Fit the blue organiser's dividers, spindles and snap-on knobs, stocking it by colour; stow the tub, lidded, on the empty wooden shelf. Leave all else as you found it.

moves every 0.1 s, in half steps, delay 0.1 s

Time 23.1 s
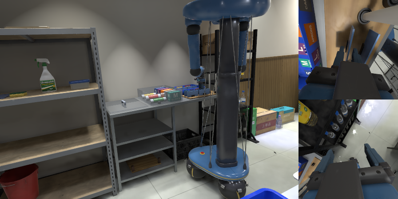C513 R747553755518591538590500457094e707541671 L635602741500600500537500407027e601541668

hold
hold
hold
hold
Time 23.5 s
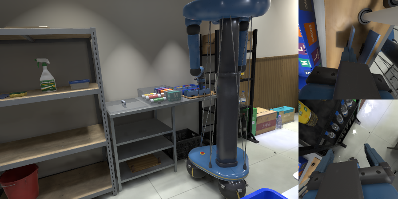C513 R747553755518591538590500457094e707541671 L635602741500600500538500407003e601541668

hold
hold
L498476499
L499454502
L501444512500494500500
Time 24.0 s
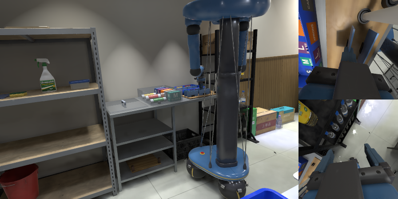C513 R747553755518591538590500457094e707541671 L634599741500600500538500407003e601541668

L503442528500486500500
L498448549500470500500
L489456563500454500500
L473466567500446500500
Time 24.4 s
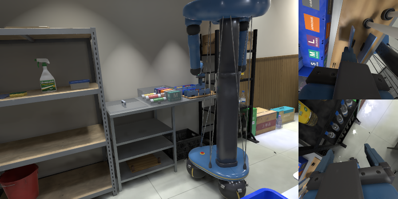C513 R747553755518591538590500457094e707541671 L634587748500600500553500415003e603540674

L456472564500442500500
L439478554500442500500
L428482544502442501500
L417486533502440501500
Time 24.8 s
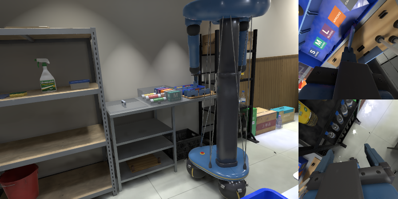C513 R748553755518591538590500457094e707541671 L623581762500600500584500446003e603536684

L411490524499440502500
L408492516499442502500
L406494509500442500500
L407498502502442501500
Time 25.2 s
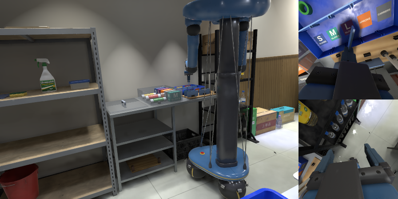C513 R747553755518591538590500457094e707541671 L603579766500600500599500489003e598536688

L409502499502442501500
L413510494500446500500
L423520492500454500500
L448530494499472502500
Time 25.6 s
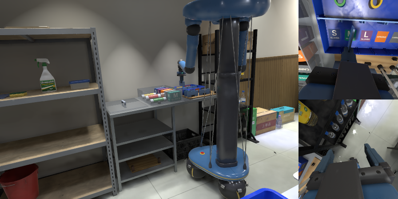C513 R747553755518591538590500457094e707541671 L583581765501600500595499531003e592536687

L473534497499488502500
L492522499
hold
hold
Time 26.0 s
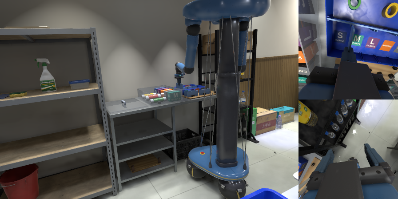C513 R747553755518591538590500457094e707541671 L578586765500600500592500540003e590536686

hold
L500500500
L500504500
L499508502
L499508502
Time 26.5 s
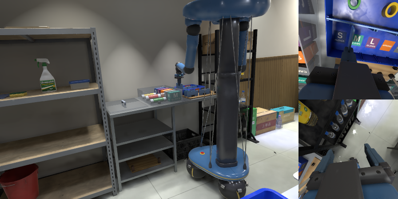C513 R747553755518591538590500457094e707541671 L578587765500600500592500540003e590536686

L500508500
L501508498
L501508498
L500508500
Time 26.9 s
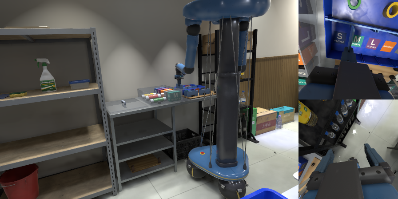C513 R747553755518591538590500457094e707541671 L578589765500600500592500540003e590536686

L500508500
L500506500
hold
hold
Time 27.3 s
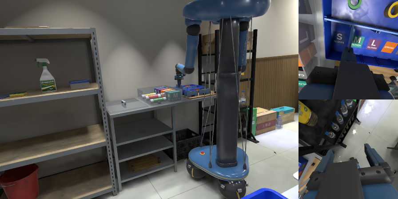C513 R747553755518591538590500457094e707541671 L578591765500600500592500540003e590536686

hold
L498520499
L498542499
L499550497
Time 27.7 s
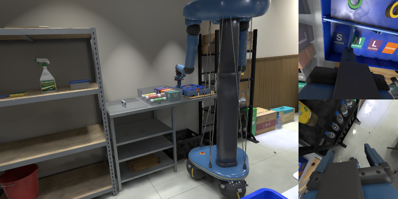C513 R747553755518591538590500457094e707541671 L578594765500600500592500540003e590536686

L500546500
L500536500
L500522500500500500523
L500510500
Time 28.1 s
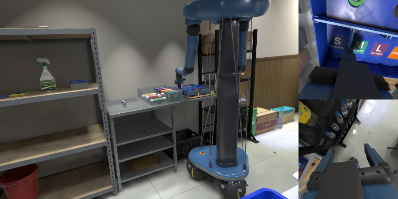C513 R747553755518591538590500457094e707541671 L578603765500600500592500540003e590536686

hold
hold
hold
hold
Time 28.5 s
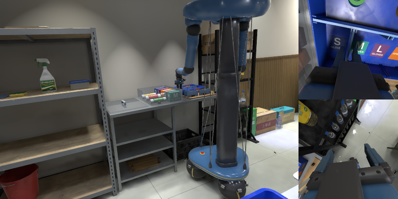C513 R747553755518591538590500457094e707541671 L578604765500600500592500540026e590536686

hold
hold
L501470498
L501442498500498500500
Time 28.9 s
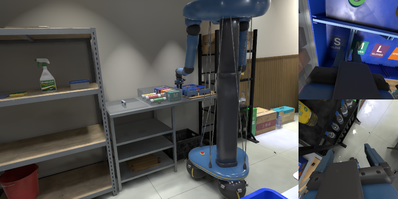C513 R747553755518591538590500457094e707541671 L578603765500600500592500540026e590536686

L501434492500486500500
L504438482500474500500
L510448474500460500500
L516458468500448500500
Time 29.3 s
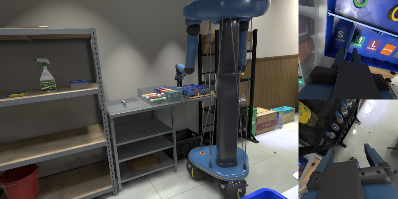C513 R747553755518591538590500457094e707541671 L578589762500600501585500552026e590537684

L525470459498444499500
L533478456498444499503
L539488452500442500500
L543496447500442500500
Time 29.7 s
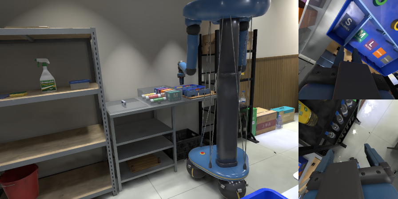C513 R747553755518591538590500457094e707541671 L585583754500600500556500583026e592539676

L545504443500442500500
L545510443500442500503
L542514444501442498500
L537518446501442498500
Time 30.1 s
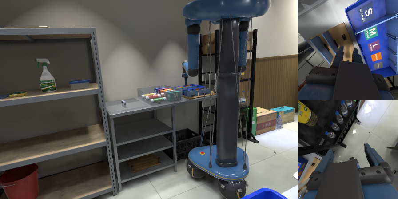C513 R747553755518591538590500457094e707541671 L596585740500600501509499600029e595542661

L529522449498444499500
L521524453498446499500
L508524458500454500500
L497520463500468500500
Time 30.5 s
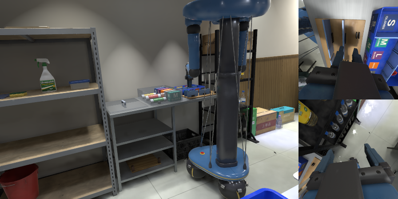C513 R747553755518591538590500457094e707541671 L601589730500600500473500596029e595542653

L495512478501484498500
hold
hold
hold
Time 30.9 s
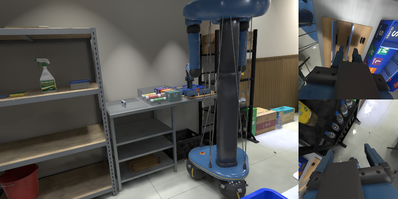C513 R747553755518591538590500457094e707541671 L600591726500600501463500593029e594542647

hold
L498518499
L496534498
L498540499
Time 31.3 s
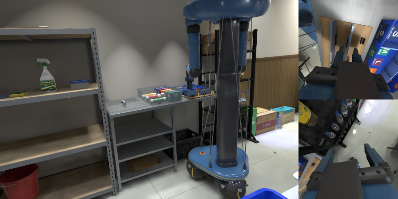C513 R747553755518591538590500457094e707541671 L600594726500600500463500593029e594542647

L500536500
L500528500
L500518500
hold
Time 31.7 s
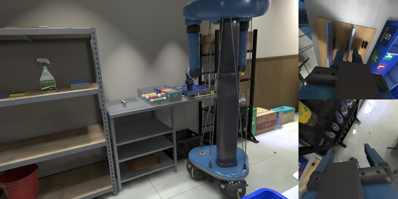C513 R747553755518591538590500457094e707541671 L599602726500600500463500593029e594542646

hold
L500500500500500500471
hold
hold
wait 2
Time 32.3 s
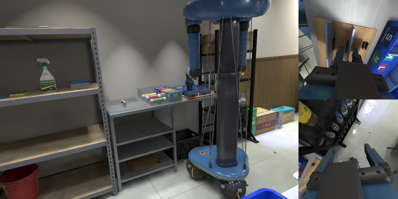C513 R747553755518591538590500457094e707541671 L600602726500600500463500593029e594542646

hold
hold
hold
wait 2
L500476500
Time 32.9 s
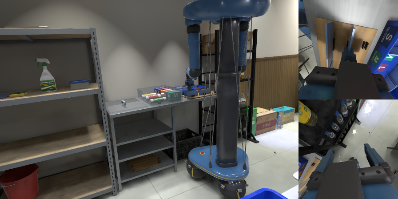C513 R747553755518591538590500457094e707541671 L600602726500600500463500593003e594542646

L499450502
L499442513500510500500
L498446525499524502500
L497454542499540502500
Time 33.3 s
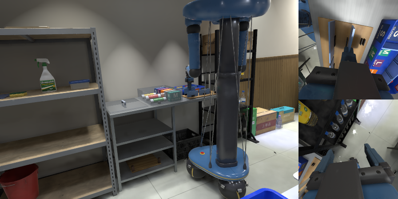C513 R747553755518591538590500457094e707541671 L599594728500600501466499594003e594542648

L496464557500554500500
L497472566498560499500
L497476571500562500500
L495478575500564500500
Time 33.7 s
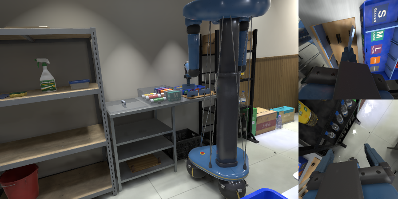C513 R747553755518591538590500457094e707541671 L598585739500600500503500600003e595542661

L495482575500564500500
L496484573500562500500
L496484573500562500500
L495488570500564500500
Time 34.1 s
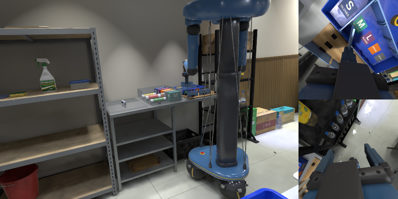C513 R747553755518591538590500457094e707541671 L597581755500600500549500587003e595539677

L496492564500564500500
L497502551503558499500
L498512539503550499500
L499528522500534500500
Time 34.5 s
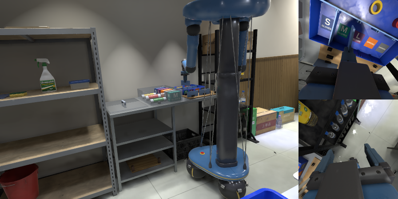C513 R747553755518591538590500457094e707541671 L596580770500600500583500555003e595534691

L499538508500518500500
L499526502
hold
hold
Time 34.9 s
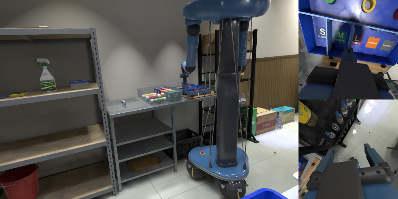C513 R747553755518591538590500457094e707541671 L596586773500600500592500540003e595533693

hold
L500502500
L502506501
L502506501
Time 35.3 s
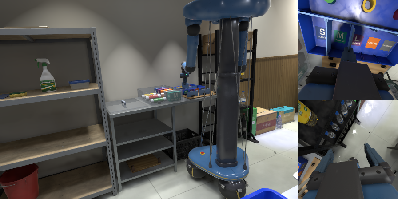C513 R747553755518591538590500457094e707541671 L596587773500600500591500540003e595533693

L500508500
L500508500
L500508500
L500508500
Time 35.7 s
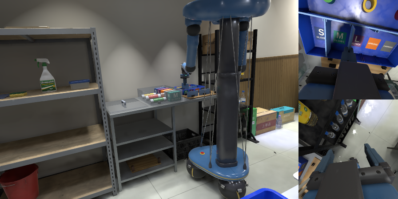C513 R747553755518591538590500457094e707541671 L596589773500600500591500540003e595533693

L500508500
L501508498
hold
L500500500
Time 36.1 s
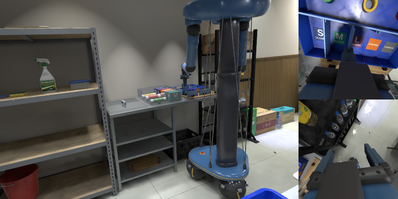C513 R747553755518591538590500457094e707541671 L596591773500600500591500541003e595533693

hold
hold
L498520499
L498542499
L500548500
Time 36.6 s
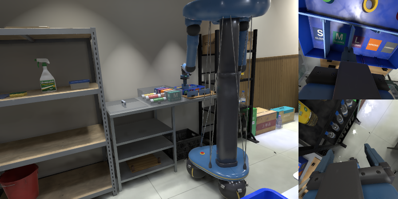C513 R747553755518591538590500457094e707541671 L596592773500600500591500540003e595533693

L500544500502502501500
L500534500
L501524498500500500523
L500510500
